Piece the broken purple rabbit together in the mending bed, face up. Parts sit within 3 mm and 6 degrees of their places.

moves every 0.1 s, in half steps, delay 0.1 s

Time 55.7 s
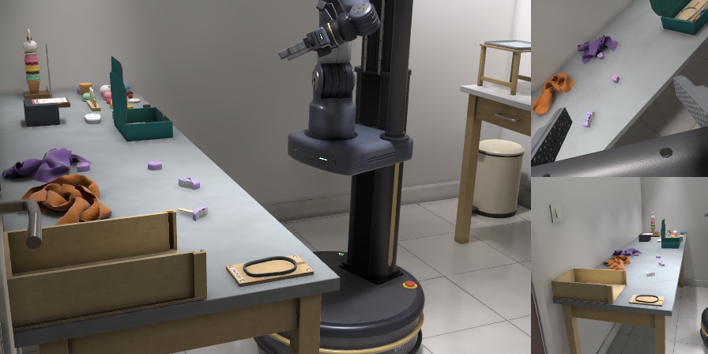C518 R513565714411544510520517597110e551499781

hold
B501502499
B505507496
R500500500 B511515493
B517522489
B522528486
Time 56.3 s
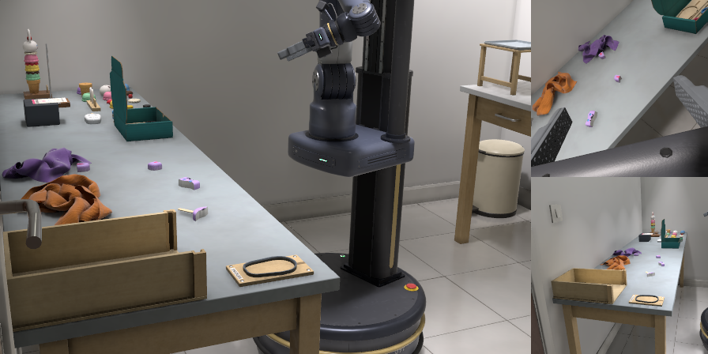C518 R513565710411544511521517596110e551499778

B526534483
R498500498 B530540480
B534544478
B537548476
B539550474
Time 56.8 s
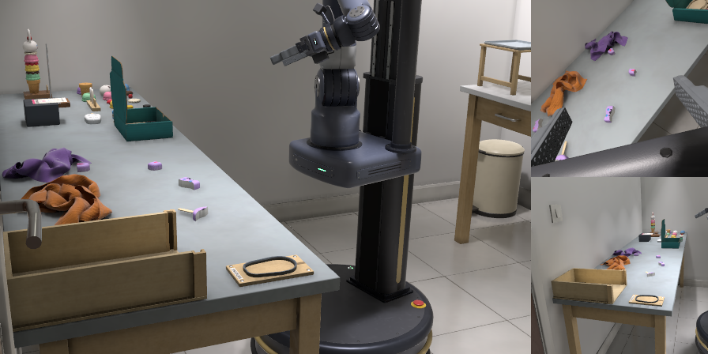C518 R508565687412544518528517594110e551499754

B542553472
B543554472
B542554473
B541554473
B540552474
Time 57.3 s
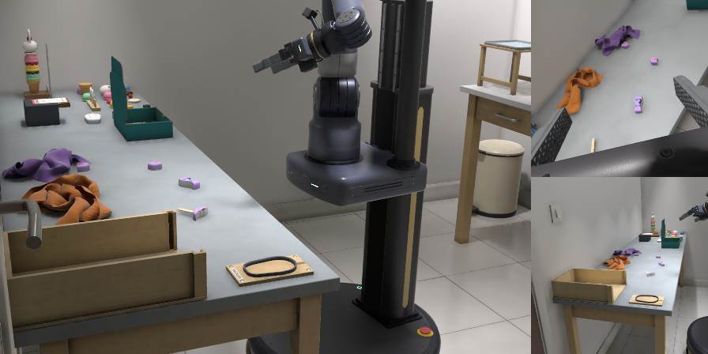C518 R500565659414544526537517591110e549499718

B538549475
B535544477
B531540479
B527535482
B523530485
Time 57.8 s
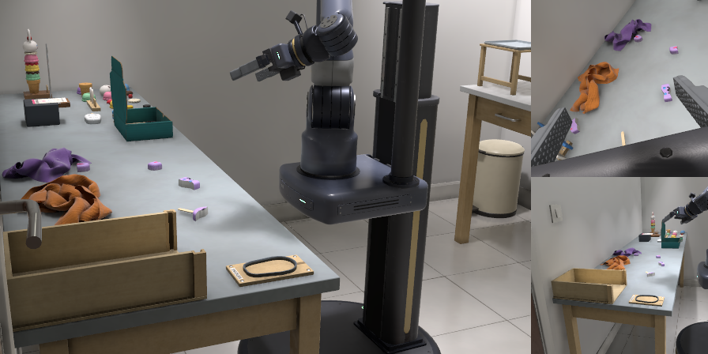C518 R488565631417544535546517587110e543499687

B518524488
B512516492
B507509495
hold
hold
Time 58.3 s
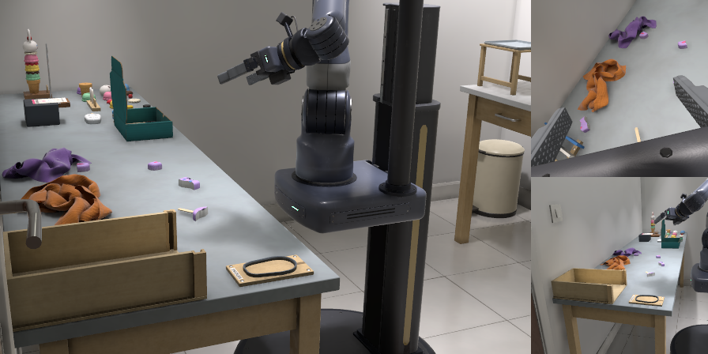C518 R484565621419544538549517585110e540499674

hold
hold
hold
R495504516486514497460
R487508531473530492460
R482512543461546491460
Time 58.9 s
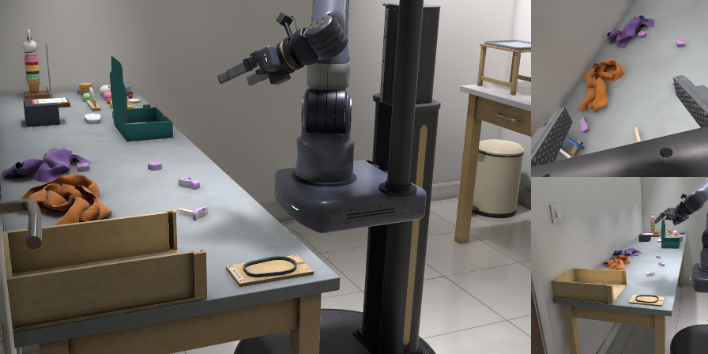C518 R484565622419545538550518585110e541499674

R480516550453558490460
R479516552451564492465
R479516552452566496500
R480516548456568498500
R480516548458568498500
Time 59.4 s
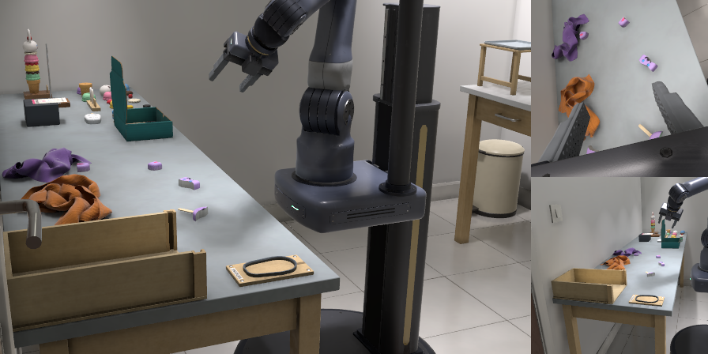C518 R478569636450571549587540530064e548500676

R480516546460570501500
R478516546461572505500
R476516544463572505500
R476516544463572505500
R476516544465572507500
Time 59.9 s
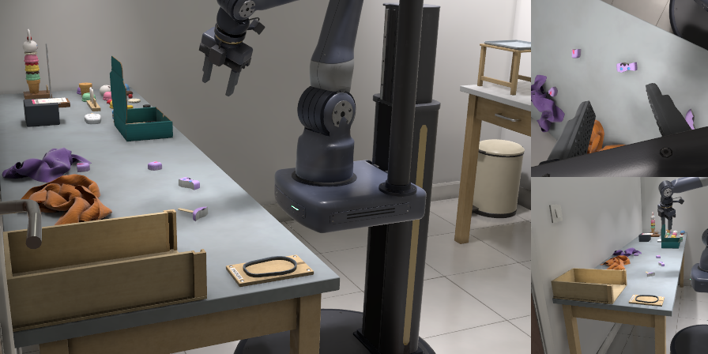C518 R472574649481589541580538454056e552499669

R474516544465574507500
R472516544467574507500
R470518544467574509500
R470518544469574507500
R470518544469574507500
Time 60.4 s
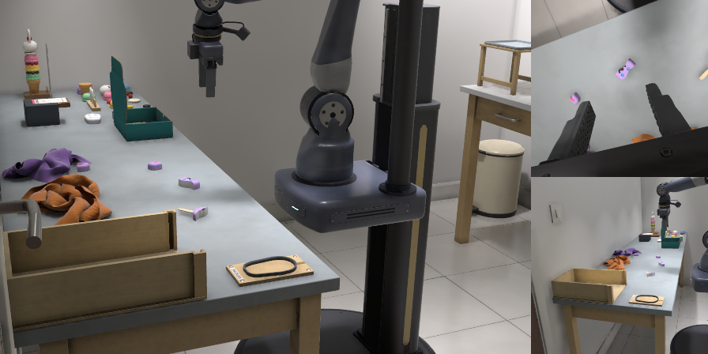C518 R465578660495598519532520407056e548498661

R466520545469574507500
R464520545467574507500
R464520545467574505500
R464520547467574505500
R462522549467572505500
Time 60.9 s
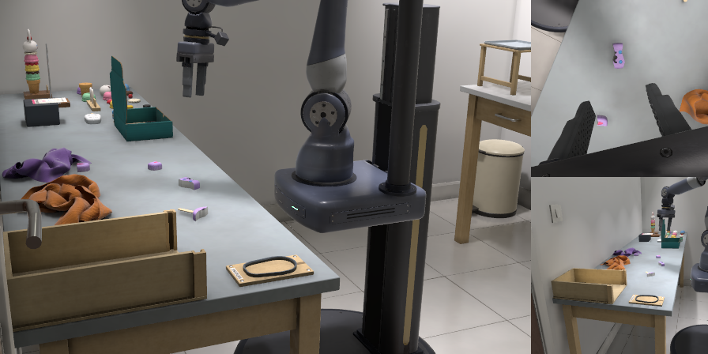C518 R455584674491599489455486412056e537498661

R460526551466574503500
R460528551464572501500
R460528551464572501500
R460530551464572501500
R460534551462572499500
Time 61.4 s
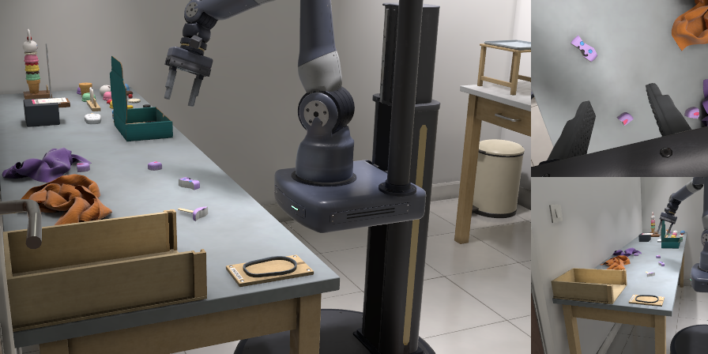C518 R445590687475592469414465463056e524499669

R459540553460570497500
R459546553456568494500
R462552551457568492500
R466560547457566490500
R473564538459558490500
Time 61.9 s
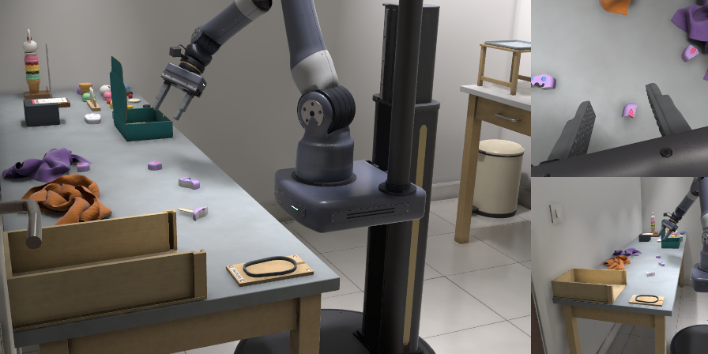C518 R433603703452577459416471545056e511505683

R480564528463548489500
R489556515473534490500
R496544506481522492500
R500524500490512495500
hold
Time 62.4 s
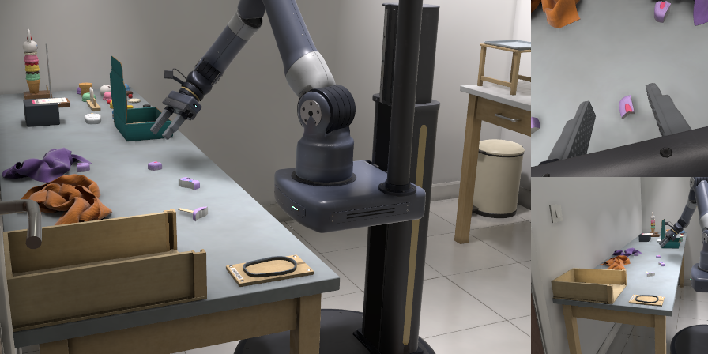C518 R428619709442569458440499580056e501514696

hold
hold
hold
hold
R491520491500500500480
R481542484
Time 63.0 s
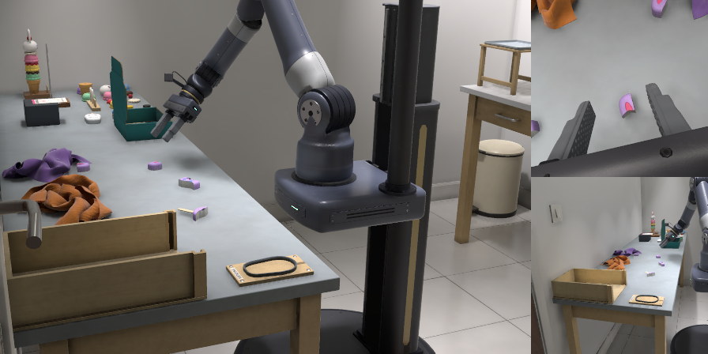C518 R428620709442569458442500581056e501514696

R479552482500502500500
R481548482
R489544489
R498540496
R502530500
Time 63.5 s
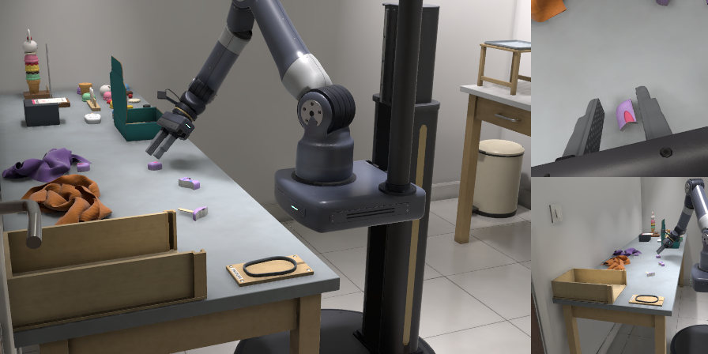C518 R423633706441570458442500582036e492521700

R502518500
R500510500
R500506498
hold
hold
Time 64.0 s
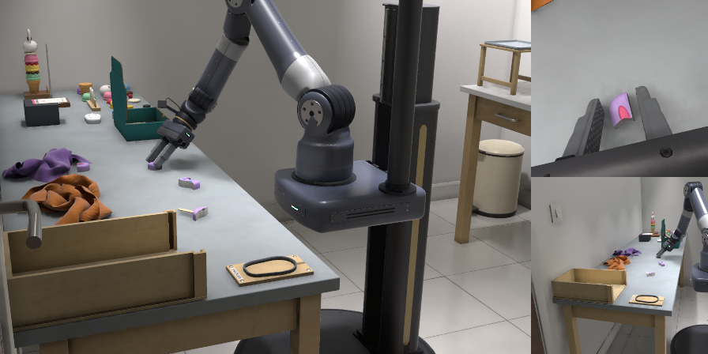C518 R423638706441570459442500582036e490524702

hold
hold
hold
R502498500
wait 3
R500500498500500500481
hold
hold
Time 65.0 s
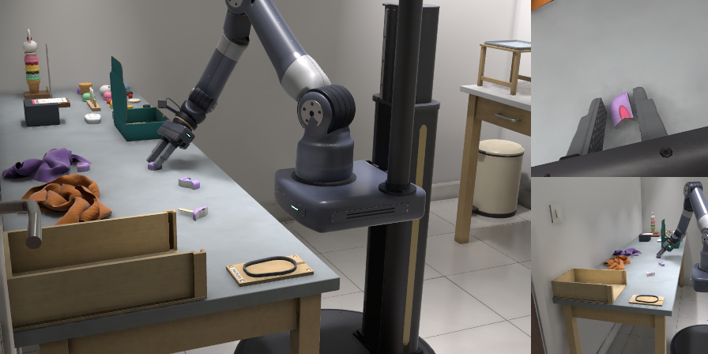C518 R423638705441570459442500582027e490524702

R502498500
hold
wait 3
R500492500
R500482500
R500472498
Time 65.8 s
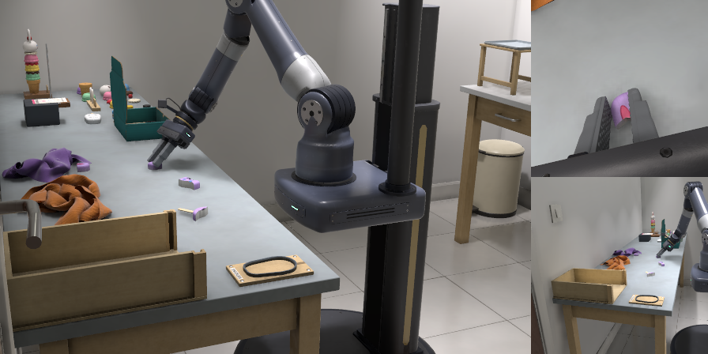C518 R423638705441570459442500582021e490524702

R504466494502496500500
R517460467516476503500
R531456438530452507500
R543464417536438507500
R548476408536430507500
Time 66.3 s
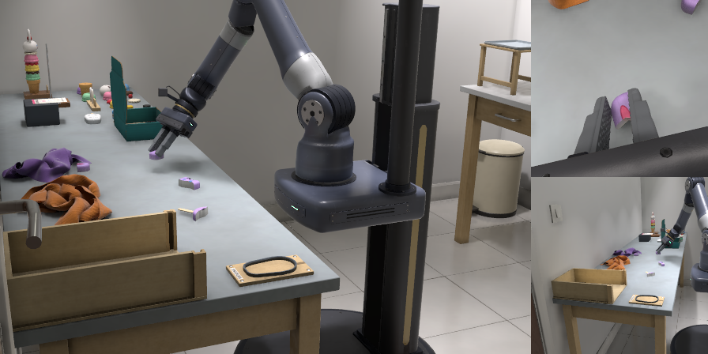C518 R426628699447573457429489569021e496516694

R550484406534424507500
R550488410532424505500
R548492412530424507500
R545494416527424508500
R545494420525422508500
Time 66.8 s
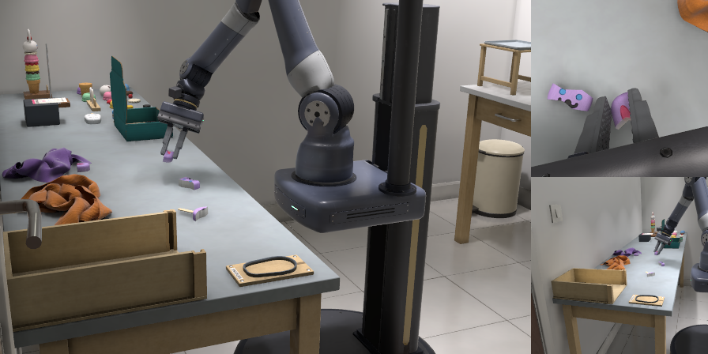C518 R439624673474586455404471501021e502507677

R545494424523422508500
R542496427521422508500
R540496429521422508500
R538496431519422508500
R536496433519422510500
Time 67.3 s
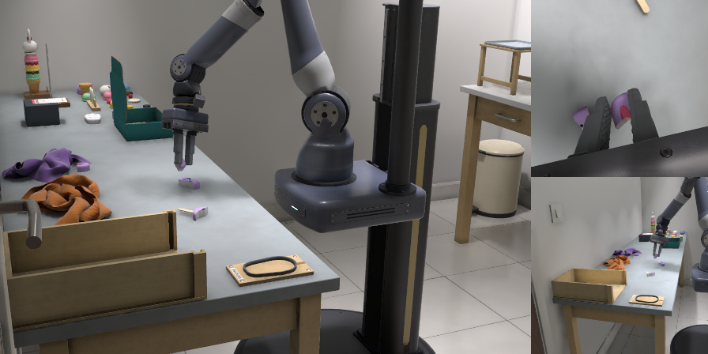C518 R450623654495593465429472435021e508503664

R536498433517422510500
R534498435517422510500
R532498436515420509500
R531498438515420507500
R529498438515420507500
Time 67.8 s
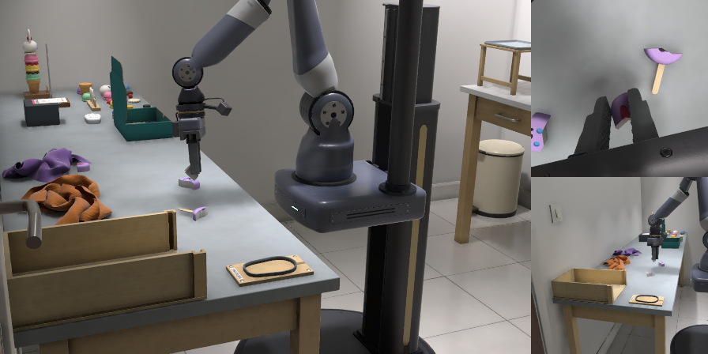C518 R459622635506599485496485401021e513502654

R528498436515422509500
R527498438515422509500
R528498436515420509500
R528498436513422509500
R528500434515420509500
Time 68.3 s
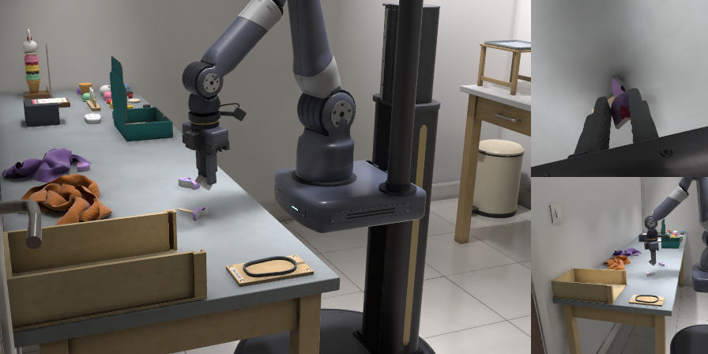C518 R468622615500600507572504431021e516502645

R526500432517420511500
R524500430515422511500
R526498428515424511500
R526500426517422511500
R527500424519422514500
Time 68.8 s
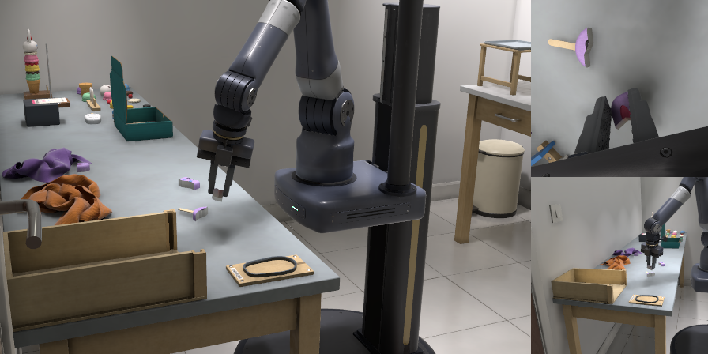C518 R475622597483597515598518494021e521504634

R527500420519424516500
R529500416521424516500
R530502412523424518500
R530502410522424520500
R532504406522424520500
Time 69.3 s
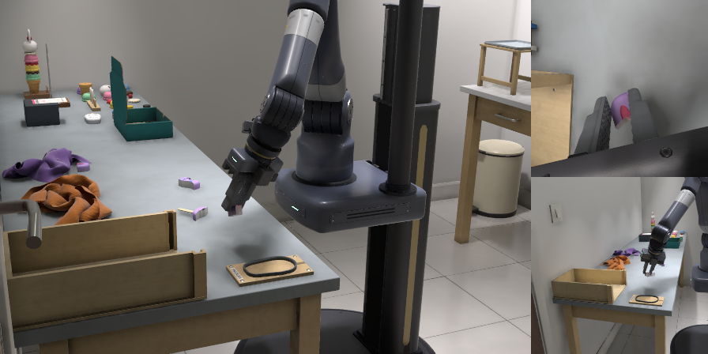C518 R484622572455589511566524571021e527508620

R532504404522426522500
R534506403524428524500
R534510411522436524500
R529512422520446522500
R521516444515462517500
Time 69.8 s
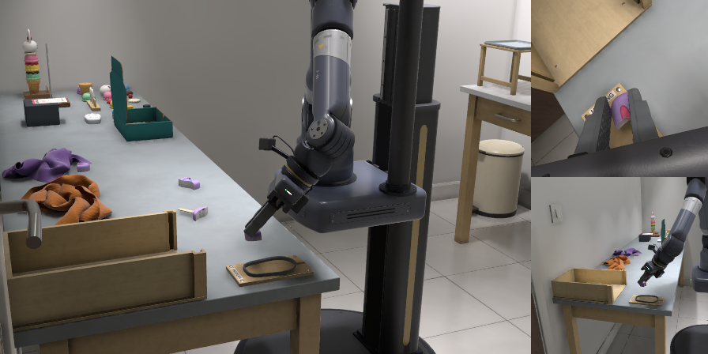C518 R493624545435576492500510599021e535516606

R513518463511474513500
R506512482505486506500
hold
hold
R500498504500500500500
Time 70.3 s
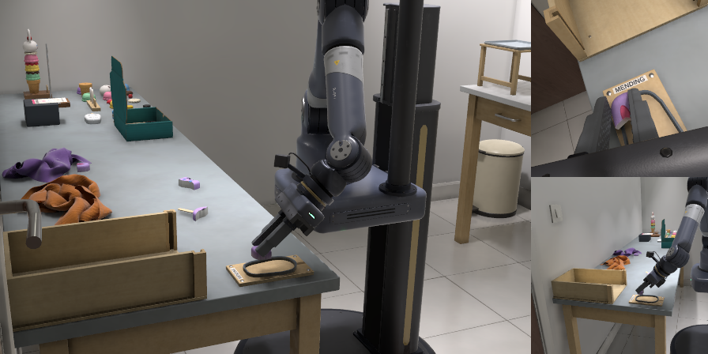C518 R497628536430570484478500598021e538521599

R500500504
R496512506500500498500
R489524507
R492522505500500498500
R498514502
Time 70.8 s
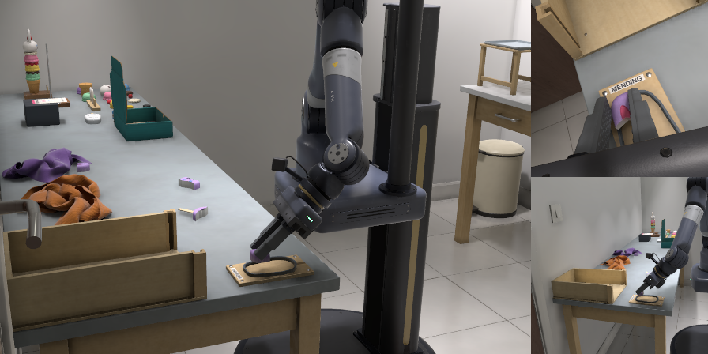C518 R496630537431571485478500598021e538522598

R500512502
R500512502
R500510502
R500508502
R500508502
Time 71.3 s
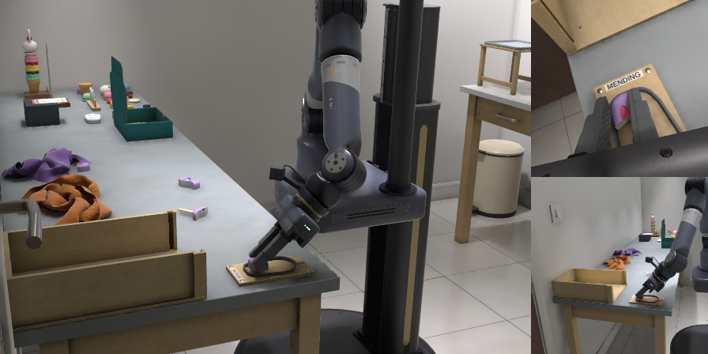C518 R495634537431571485478500598021e537524596

R498508500
R498506500
R498504500
hold
hold
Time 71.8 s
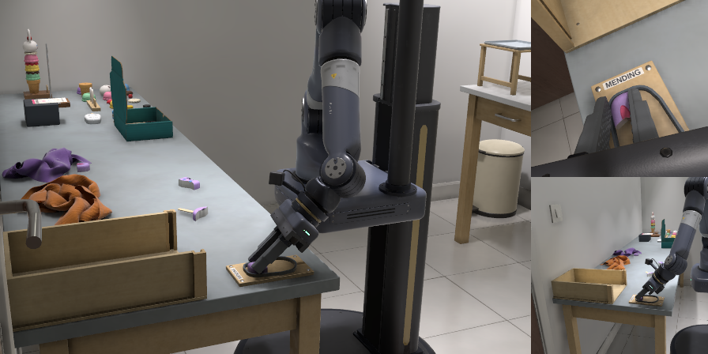C518 R495636537431571485478500598021e537525595

R498500500500500500510
R498500502500500500508
R498500502
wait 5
R500498504
hold
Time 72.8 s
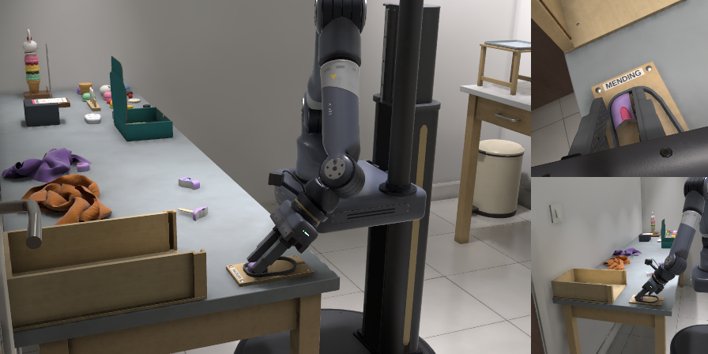C518 R495636536431571485478500598029e537526595

hold
hold
R500492502
R500482502
R500472502
R496464506500502500518
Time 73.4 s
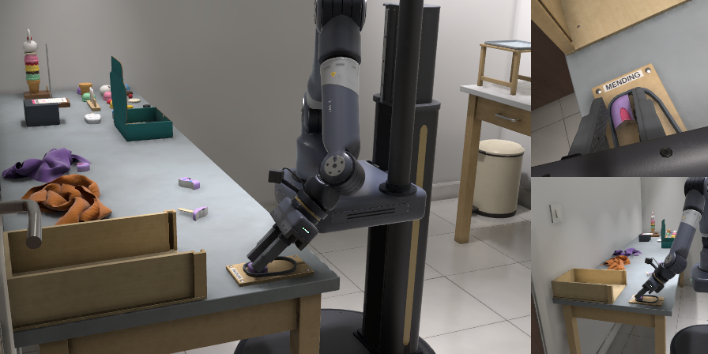C518 R495635537431571485478500598029e537524596

R480452526500508502500
R462442551502514502500
R446448574504518504500
R432458591508522505500
R427470598510526503500
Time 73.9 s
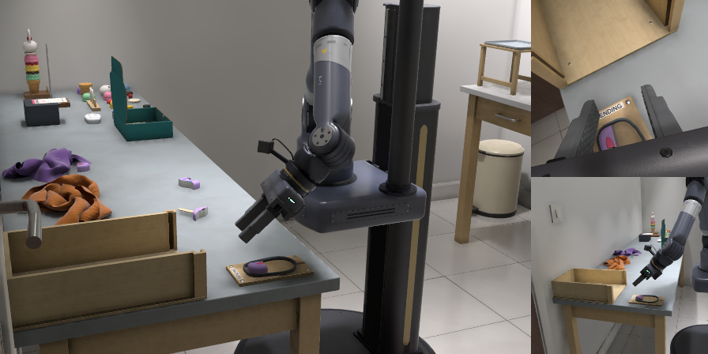C518 R487622547429570492487499599047e534516606

R427474602512530503500
R427480602512532503500
R429482600512532503500
R427484602512534501500
R429486604512534501500
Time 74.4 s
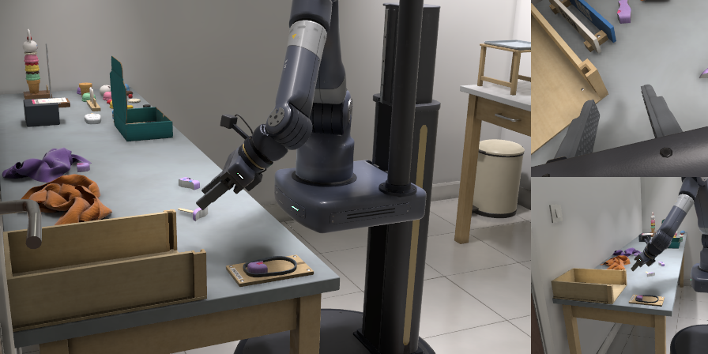C518 R467615574429568519515488598047e525511615

R431490602510536501500
R431490602508538501500
R431492600508538501500
R431492600508540499500
R433494599506540499500
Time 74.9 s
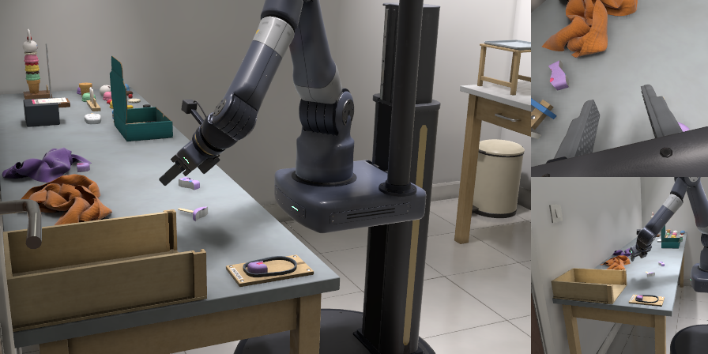C518 R449613599439565545544481588047e513511621

R433494601506540501500
R433496599506540501500
R431498599504540500500
R434498597502538502500
R434498597502538502500
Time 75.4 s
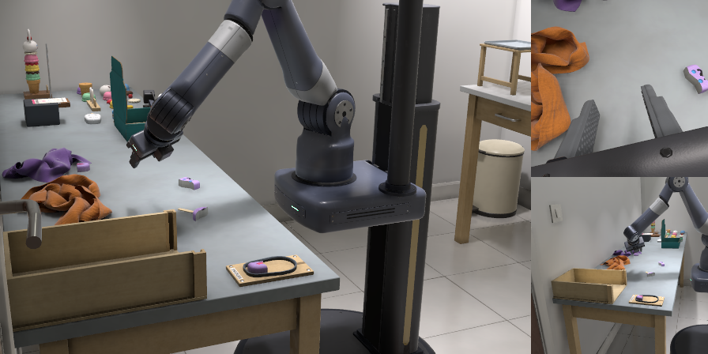C518 R431612627462563568573476564047e497515627

R434500595500538502500
R434502593500536504500
R434504593499534506500
R434506593497534506500
R434506593497532508500
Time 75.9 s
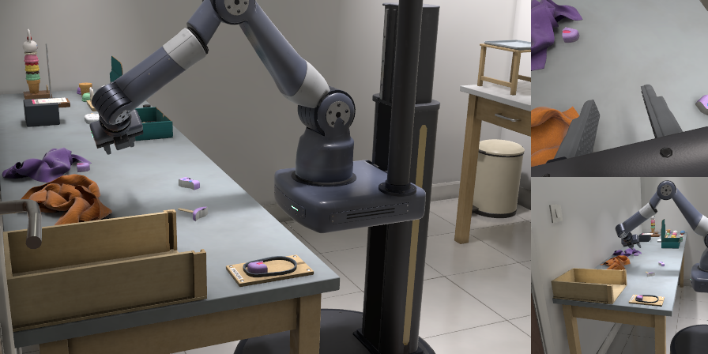C518 R410612656490562577593478530047e479524636

R432506593497530510500
R432510591497528510500
R432512593497528512500
R432516591497526514500
R430520588497526516500
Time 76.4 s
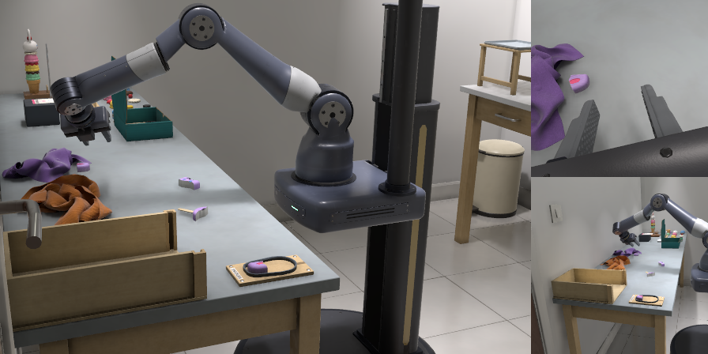C518 R391615682508565576599486502047e462540648

R439524577497522516500
R448526564497516516500
R464526543499510512500
R480526526499506508500
R491516511
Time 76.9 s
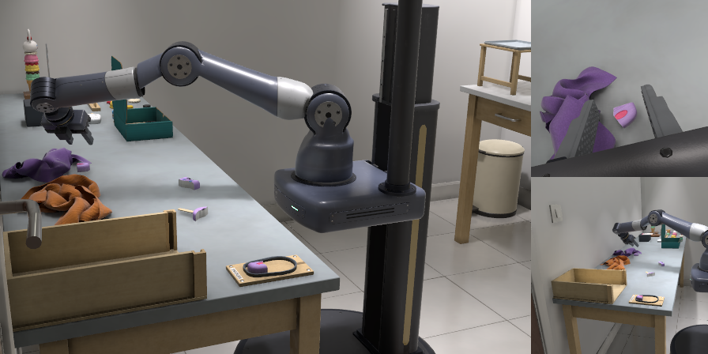C518 R376622701513569571599498483047e451563659

hold
hold
hold
R502498500
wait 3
R510524503
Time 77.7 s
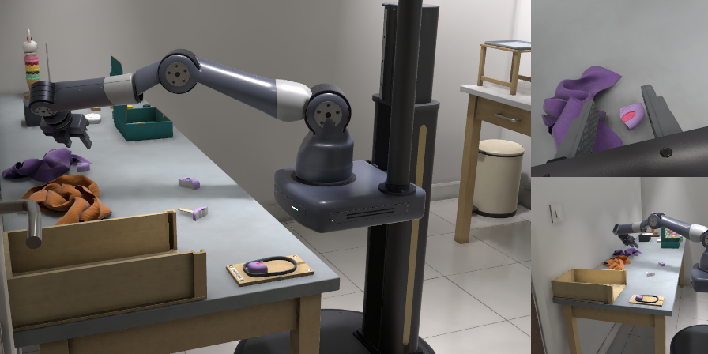C518 R375624703513569571598500482047e450566660

R515548507500502500500
R511552507
R504542502
R502528500
R500518500
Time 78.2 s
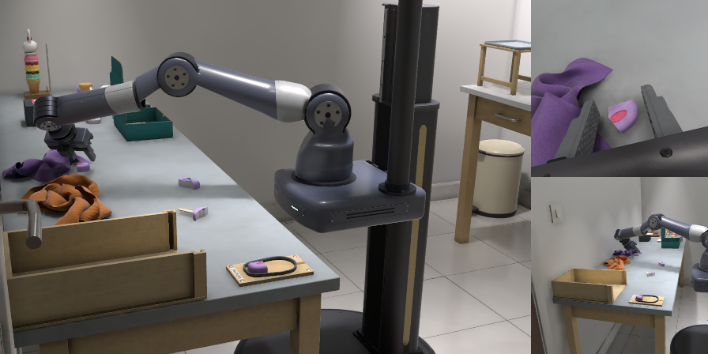C518 R377634704514569571598500481047e450569661

R500510500
R502506500
hold
hold
hold
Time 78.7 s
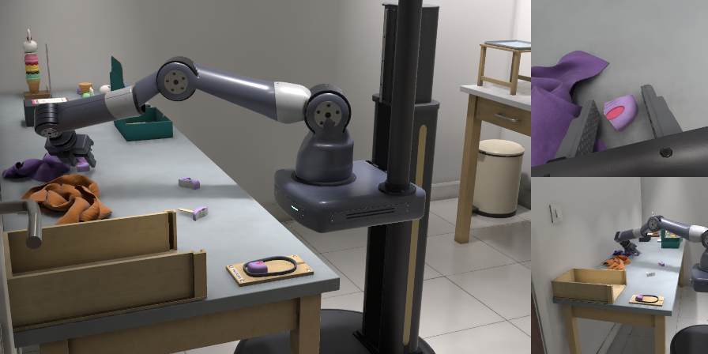C518 R376638704514569571598500481047e449571661

R502498500500500502482
hold
hold
hold
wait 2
R500490500
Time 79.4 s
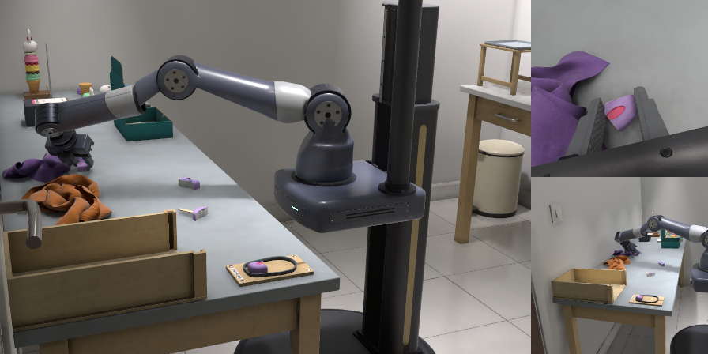C518 R377638704513569571598500481032e449570661

R500480500
R502472500
R506466495496502500500
R525460470485508507500
R547460440473514514500
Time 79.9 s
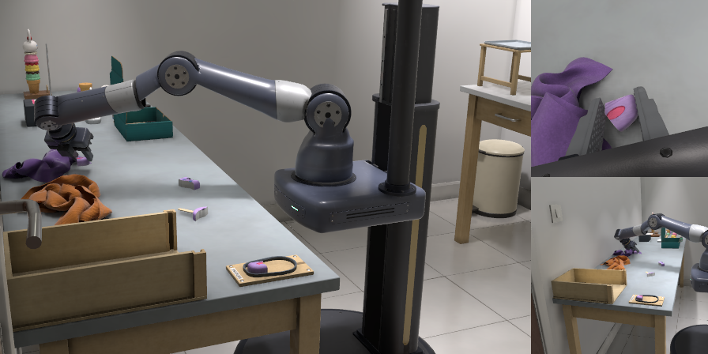C518 R377634704513570571598500481032e450567661

R563468415464522517500
R573480402458528519500
R577486396456534518500
R577488394456538516500
R577492394457544512500
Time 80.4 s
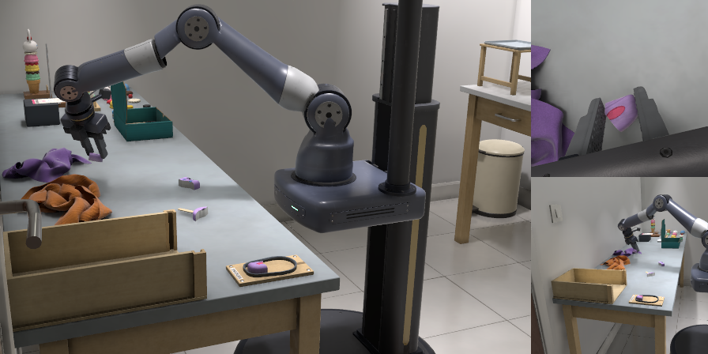C518 R393625681512591541591506459032e463537658

R577492394459548511500
R575494396461550507500
R575494394460552503500
R575494394462554499500
R577492394464556495500
